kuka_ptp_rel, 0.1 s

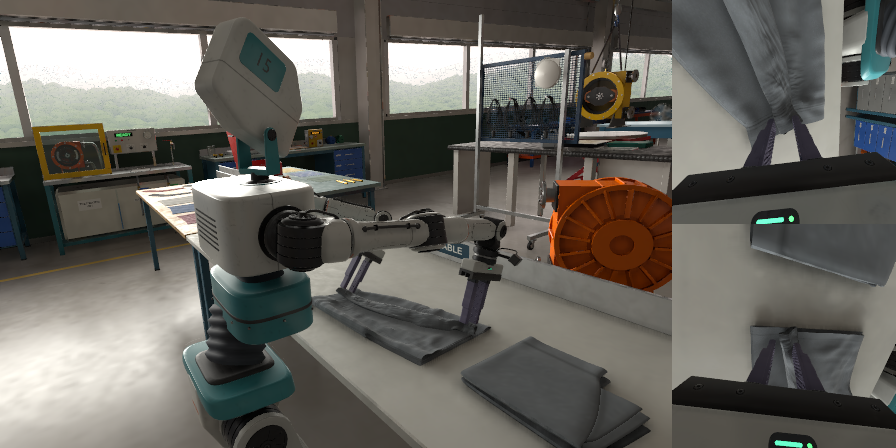R joints 84 4 -111 19 -68 95 -79, 569 -192 840, -31 0 -95, -95 -5 31, 32. L joints 80 26 -99 60 109 -104 -53, 429 212 837, -59 0 -81, -81 -5 59, 32. Torso joints 359. Base. Camera -285 -939 1417, 49 83 -25, 85 -52 -5

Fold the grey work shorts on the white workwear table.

R: PTP_REL {A1 -0.39, A2 -1.99, A3 -0.06, A4 -4.30, A5 -0.11, A6 1.15, A7 -2.03}
L: PTP_REL {A1 0.36, A2 0.21, A3 0.25, A4 0.19, A5 -0.03, A6 -0.06, A7 0.01}
